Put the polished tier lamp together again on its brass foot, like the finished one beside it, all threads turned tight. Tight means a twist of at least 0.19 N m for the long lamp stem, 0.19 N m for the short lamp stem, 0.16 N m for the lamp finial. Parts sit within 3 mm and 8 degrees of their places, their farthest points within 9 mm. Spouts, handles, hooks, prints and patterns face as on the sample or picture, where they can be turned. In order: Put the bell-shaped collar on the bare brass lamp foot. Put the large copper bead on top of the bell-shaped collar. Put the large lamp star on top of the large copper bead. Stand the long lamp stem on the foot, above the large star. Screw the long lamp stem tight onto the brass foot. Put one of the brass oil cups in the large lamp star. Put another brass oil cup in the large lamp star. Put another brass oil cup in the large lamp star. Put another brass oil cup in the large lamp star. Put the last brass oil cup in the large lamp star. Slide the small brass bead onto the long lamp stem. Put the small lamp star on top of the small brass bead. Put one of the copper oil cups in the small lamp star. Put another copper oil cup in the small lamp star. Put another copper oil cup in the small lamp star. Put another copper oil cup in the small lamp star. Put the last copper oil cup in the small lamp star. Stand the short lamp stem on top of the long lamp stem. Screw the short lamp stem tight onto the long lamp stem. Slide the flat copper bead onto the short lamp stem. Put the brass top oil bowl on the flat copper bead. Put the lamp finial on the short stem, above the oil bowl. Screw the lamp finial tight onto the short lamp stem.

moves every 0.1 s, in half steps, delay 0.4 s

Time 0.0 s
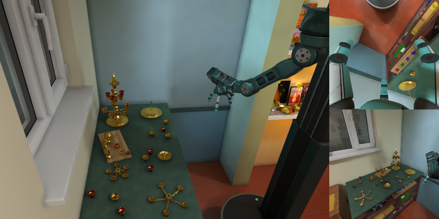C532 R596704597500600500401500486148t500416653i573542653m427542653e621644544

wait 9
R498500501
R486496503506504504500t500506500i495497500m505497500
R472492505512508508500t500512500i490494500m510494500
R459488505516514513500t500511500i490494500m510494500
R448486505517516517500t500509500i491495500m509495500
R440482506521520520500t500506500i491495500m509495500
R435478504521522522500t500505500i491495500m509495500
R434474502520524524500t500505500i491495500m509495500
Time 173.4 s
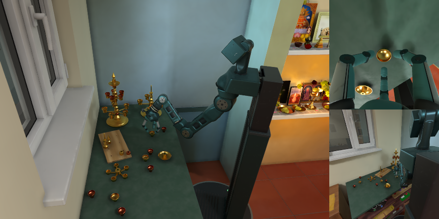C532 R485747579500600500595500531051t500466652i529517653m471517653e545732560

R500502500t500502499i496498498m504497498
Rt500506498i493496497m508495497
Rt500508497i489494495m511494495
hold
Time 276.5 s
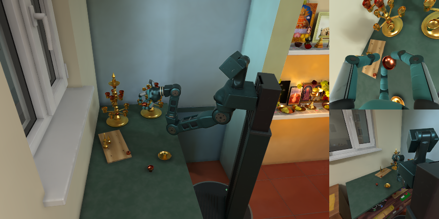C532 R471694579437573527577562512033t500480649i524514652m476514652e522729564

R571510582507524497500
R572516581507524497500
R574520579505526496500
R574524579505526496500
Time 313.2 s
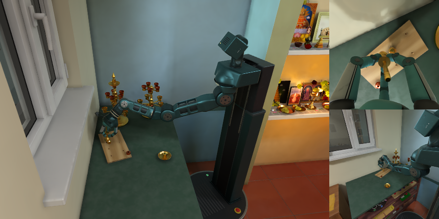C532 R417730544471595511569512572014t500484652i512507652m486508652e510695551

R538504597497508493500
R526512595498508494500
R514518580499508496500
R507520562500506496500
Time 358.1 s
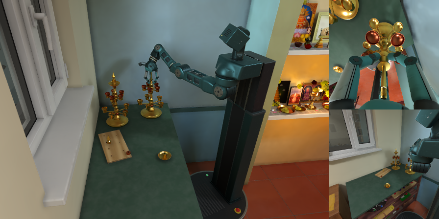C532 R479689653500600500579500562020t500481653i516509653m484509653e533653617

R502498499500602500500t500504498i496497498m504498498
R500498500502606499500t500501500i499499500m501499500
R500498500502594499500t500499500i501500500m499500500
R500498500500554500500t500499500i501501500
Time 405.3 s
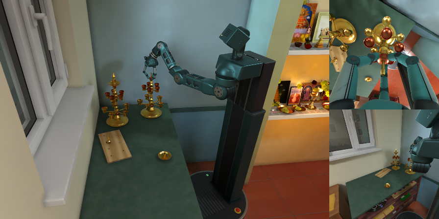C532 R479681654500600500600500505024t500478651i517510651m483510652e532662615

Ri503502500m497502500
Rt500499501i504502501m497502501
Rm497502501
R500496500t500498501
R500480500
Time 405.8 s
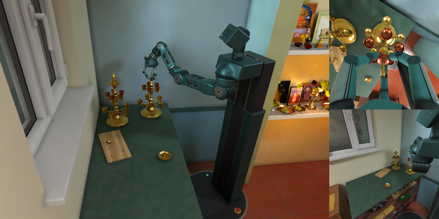C532 R479681654500600500600500505031t500474651i519511651m480511651e532663615

R500460500i501501500
R501436497
R499420496t500501500i500500501m501500500
R490424487500496500500t500504499i495497499m505497499
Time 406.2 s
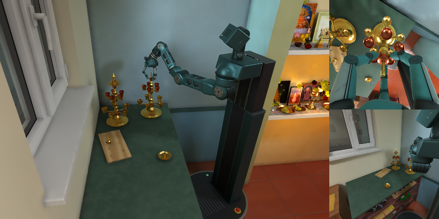C532 R479681654500600500600500505037t500473652i523513652m477513652e532662615

R479442474500494500500t500501500i499500500m501500500
R460466453501490502500
R445486436501488502500
R436504420501484502500
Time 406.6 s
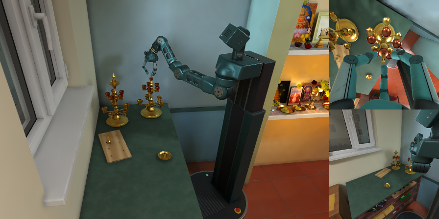C532 R479669654500600500600500505038t500473653i524514652m477513652e532651615

R435514411501482502500
R438524408501482502500
R442530407501482502500
R448536404499482503500
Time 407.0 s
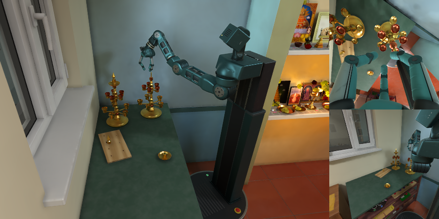C532 R472661645499600500599501512035t500474652i522513652m478513652e527644611

R454538404498482501500
R460544404498484501500
R467548404499484503500
R477552402499484503500
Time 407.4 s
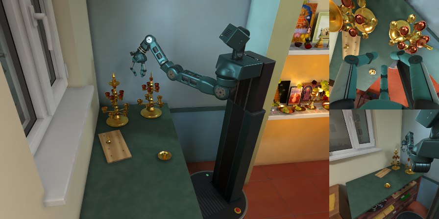C532 R459665626498600500597502525036t500474652i523513652m478513652e519650601

R485552401499484503500
R494556402499484503500
R502558405498484501500
R513560407500484500500
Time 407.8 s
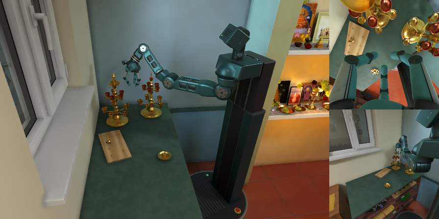C532 R450675605497600499593503536036t500474652i523513652m478513652e513661590

R522562408500486500500
R532562410498486501500
R539562414498486501500
R548562419499486503500
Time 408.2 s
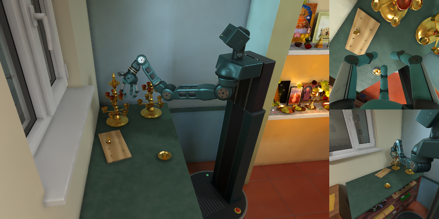C532 R448686585495600499588505547036t500474652i523513652m478513652e511676578

R556560422498488501500
R562560427498488501500
R565560430498488501500
R571558434498486501500
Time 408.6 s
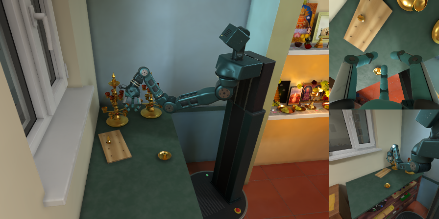C532 R455699566494600498583506556036t500474652i523513652m478513652e515692568

R575556439498486501500
R578556442498486501500
R581556445497486499500
R584556446499486498500
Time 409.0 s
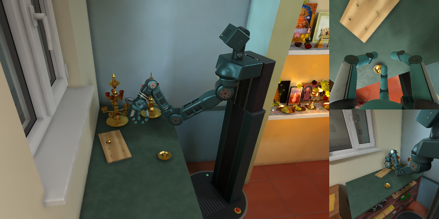C532 R467712550493600497577508563036t500474652i523513652m478513652e525708559

R584556450500486500500
R581554455498486501500
R577550461498486501500
R561546470497488499500
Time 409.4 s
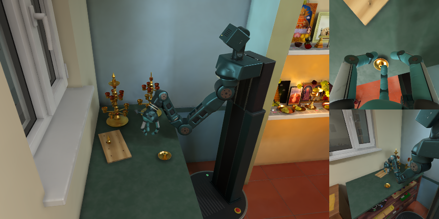C532 R484724538492600495570509571036t500474652i523513652m478513652e539722552

R543544479497492499500
R522538489
R507528497500498500500
R500516500
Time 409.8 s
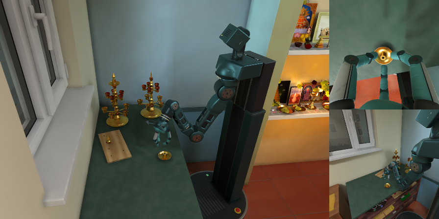C532 R501735528492599494563510577036t500474652i523513652m478513652e557731549

hold
hold
hold
hold
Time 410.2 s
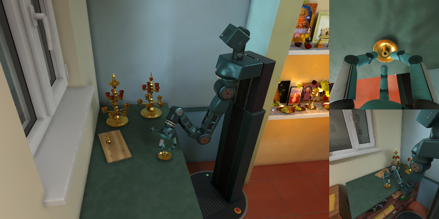C532 R507743525492599493560510580036t500474652i523513652m478513652e567735549

R498512501
R498526501
R500536500
R500536500t500503500i498499500m502499500
R500532500t500508500i493496500m507496500
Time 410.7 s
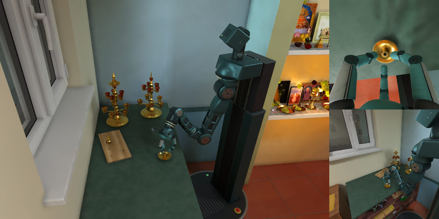C532 R507744525492599493559510580036t500474652i523513652m478513652e568735549

R501526502t500504500i497498500m502499500
Rt500504498i494497498m506497498
R500504500t500502500i499499500m502499500
Rt500504500i497498500m503498500
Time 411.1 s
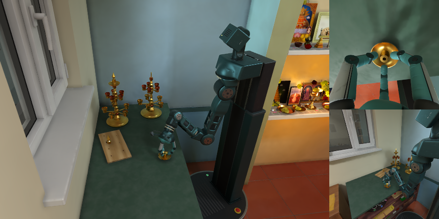C532 R507751525493599493559510580034t500475652i522513652m478512652e572736550

Ri498499501m498501501
Rt500498500i497498500
Rt500504498i495497497m506497497
Rt500508496i491495495m511493495
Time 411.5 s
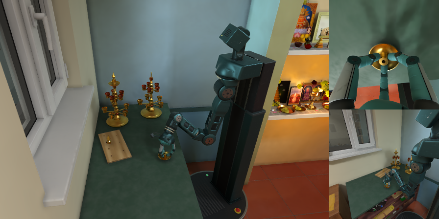C532 R507753526492599493559510580022t500481652i517510652m483510652e575736550

Rt500507498i495497497m508495497
R500498500t500508497i493496497m509495496
R496484501t500509496i492495495m510494495
R489468504500502500500i491495495
R469452514500508500500i491494495m511493495
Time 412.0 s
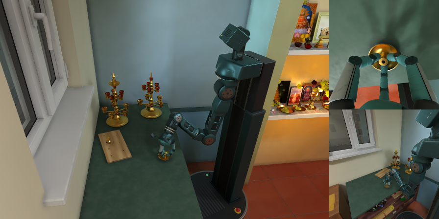C532 R507753526492599493559510580019t500482652i515509651m484509652e575736550

R449444524500512500500t500510496i491494495m512493494
R432440535500516500500t500511495i489493494m513492493
R422440541500516500500t500512494i487492493m515491492
R418438547500518500500i488492493m515491492
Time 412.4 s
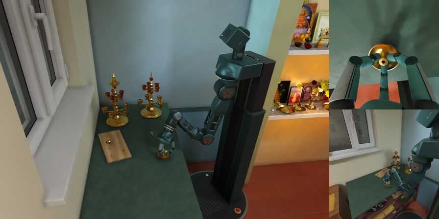C532 R505749526492599493560510579019t500482652i515508651m484509652e572736550

R418438549500518500500i488492493
R420438553500516500500i488492493m514491492
R422438554501516502500
R426438559503516501500
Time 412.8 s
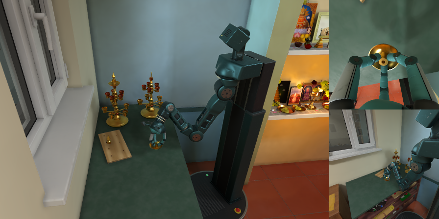C532 R490737534492599493569510572018t500483652i514508651m484509652e555731550

R430438562503516501500i488492493m514490491
R431436566501516502500i488492493m514490491
R436436568501516502500i488492493m514490492
R442434572500514500500i488492493m514490492
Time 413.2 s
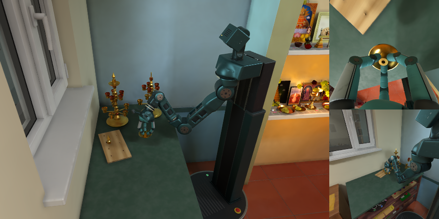C532 R474724545491599495577510563018t500483652i514508651m484509652e537720555

R448432576500514500500i488492493m514490492
R457432581501516502500i488491493m514490492
R464432583501518502500i489491493m514490492
R473434586501516502500i489491493m514490492
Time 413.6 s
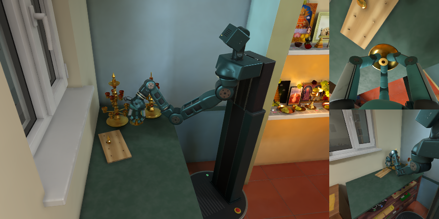C532 R459711559491600496584510554018t500483652i514508651m484509652e524707562

R480434587501516502500i489491493m514490492
R489434592501518502500i489491493m514490492
R498434593501518502500i489491493m514490492
R508436593501518502500i489491493m514490492
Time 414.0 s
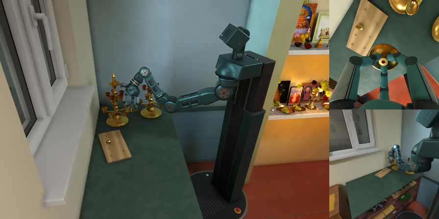C532 R450697576491600497590510544018t500483652i514508651m484509652e515691571

R515438593500518500500i489491493m514490492
R524440594500518500500i489491493m514490492
R532444593500518500500i489491493m514490492
R538446592503520501500i489491493m514489492
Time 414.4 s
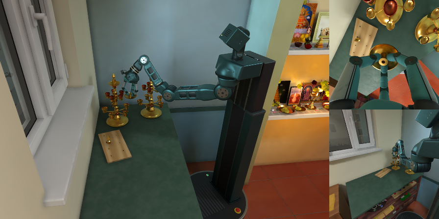C532 R448683595490599498594510532018t500483652i514508651m484509652e513677582

R544448590503520501500i489491494m513489492
R549450588500520500500i489491494m513489492
R554454588500520500500i489490494m514489492
R559458586500520500500i489490493m514489492
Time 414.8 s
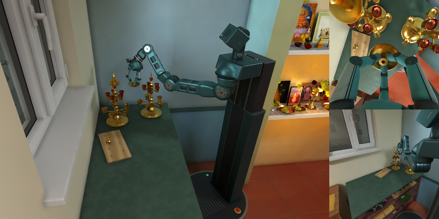C532 R453671615490599499598510519018t500483652i514508651m484509652e515664594

R563462585502520499500i489490493m513489492
R561470579502518499500i489490493m513489492
R557478570502518499500i489490493m513489492
R546494553500514500500i490490493m513489492
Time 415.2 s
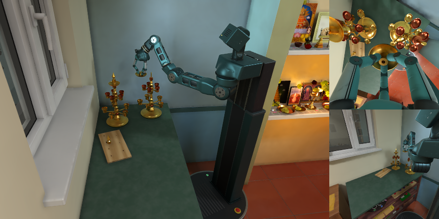C532 R464661634490599501599510504018t500483652i514508651m484509652e521655604

R531510535500510500500i490490493m513489492
R515522518i490490493m513489492
R504522505i490490493m513489491
R499514498i490490493m513488491
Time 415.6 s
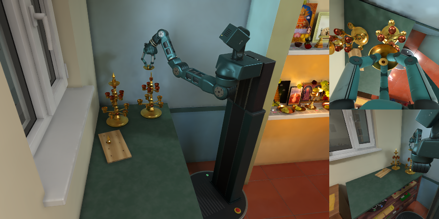C532 R476656650490599503599510491018t500483652i514508651m484509652e529649613

Ri490490493m513488491
Rt500512494i490490493m513488492
Ri490490493m513488492
Ri490490494m513488492
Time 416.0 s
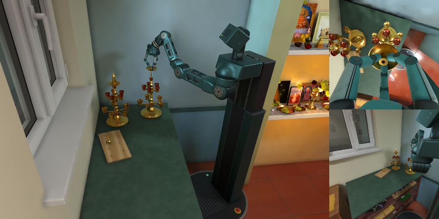C532 R479660654490599503599510488018t500483652i514508651m484509652e532652616

Ri490490494m513488492
Ri490490494m513488492
Ri490490493m513488492
R502500499i490489493m513488492
R501508502498500501500i490489494m513488492
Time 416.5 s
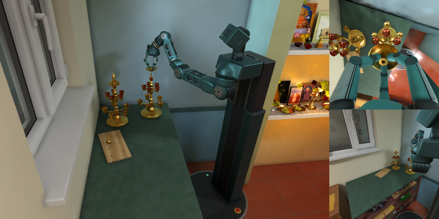C532 R479660654490599503599510488018t500483652i514508651m484509652e532653616

R497516503496500500500t500513494i490490494m513488492
R497516503496500500500i490489494m513488492
R498512501497500499500i490489493m513488492
R502510499i490489493m513488492
R502510499i490489493m513488492
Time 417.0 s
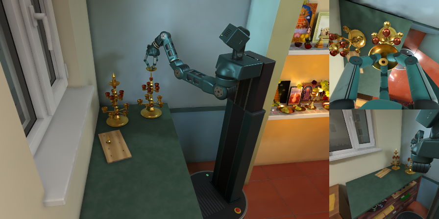C532 R479661654490599503599510488018t500483652i514508651m484509652e532653616

Rt500512494i491489494m513488492
R500506500i491489494m512488492
Ri491489494m512488492
Ri491489494m512488492
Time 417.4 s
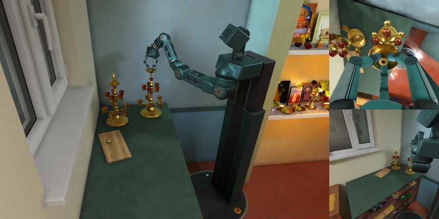C532 R479664654491600500599509488018t500483652i514508651m484509652e532654616

Ri491489494m512488492
Ri491489494m512488492
Ri491489494m512488492
Ri491489494m512488493
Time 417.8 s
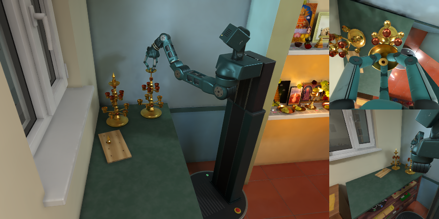C532 R479664654490600501599510488018t500483652i514508651m484509651e533654616

Ri491489494m512488493
R500498500i491489494m512488493
R500492500i491489494m512488492
R501492497t500514493i491489494m512488492
R503496497502500499500i491489494m512488492
R503500497i491489494m512488492
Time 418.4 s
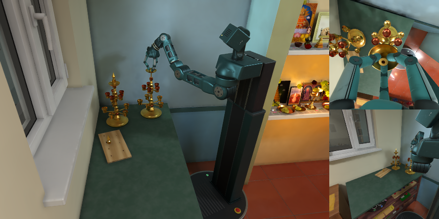C532 R479664654490600501599510488018t500483652i514508651m484509652e533654616

R501504497503500501500t500513494i491489494m512488492
R499508498i491489494m512488492
R500510500500500500500i491489494m512488492
Ri491489494m512488492
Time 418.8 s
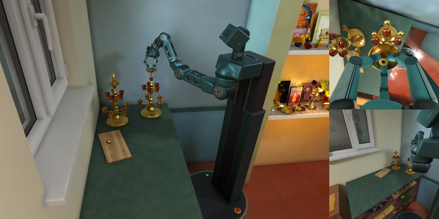C532 R479663654491600501599509488018t500483652i514508651m484509652e532654616

Ri491489494m512488492
Ri491489494m512488492
Ri491489494m512488492
R500500500i492489494m512488492
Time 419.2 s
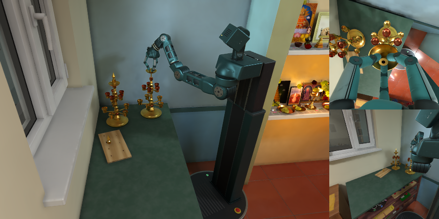C532 R479665654491600502599510488018t500483652i515508651m484509652e532656616

Ri492489494m512488492
Ri492489494m512488492
Ri492489494m512488492
R499500498i492489494m512488492
R499510498i492489494m512488492
R500524500i492489494m512488492
R500536500i492489494m512488492
R500538500499500498500t500510496i493492496m509491495
R500530500t500503499i498497499m503497499
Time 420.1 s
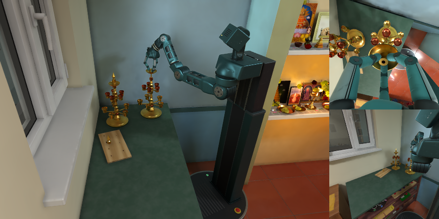C532 R479665654491600502599509488018t500483652i515508651m484509652e532656616

R500520500t500499500i501500500m499500500
R502510499i501501500m499501500
Rt500498499i502501499m499501499
Ri502501500m498501500
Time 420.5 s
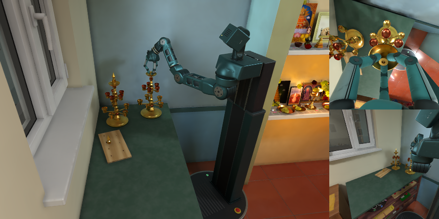C532 R479671654491600502599509488018t500483652i515508651m484509652e533662615

Rt500495500i505503500m495503500
Rt500494501i505503501
hold
hold
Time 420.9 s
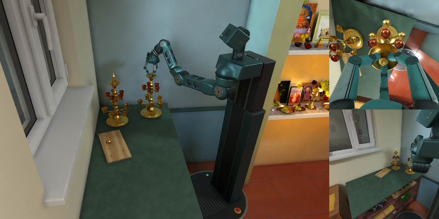C532 R479674654491600502599509488023t500480652i516509651m482510652e533664615

Ri502501500
R500496500
R500482500i501501500
R499462498
R496442495
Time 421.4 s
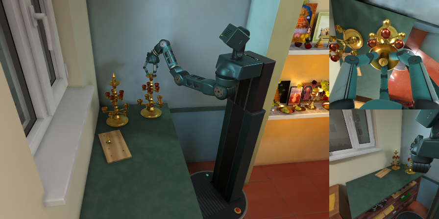C532 R479674654491600501599509488034t500474652i521512652m478513652e533664615

R492434486501500502500
R480446465501498502500
R466470445499494503500
R452498426499490503500
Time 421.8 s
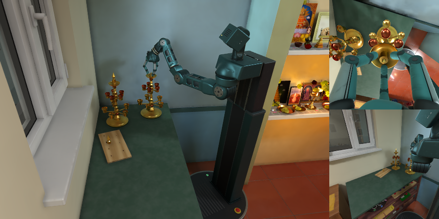C532 R479671654491600501599509488035t500474652i523513652m477513652e532661615

R444518417501488504500
R442532411501488504500
R444538410499488503500
R444544412499490503500
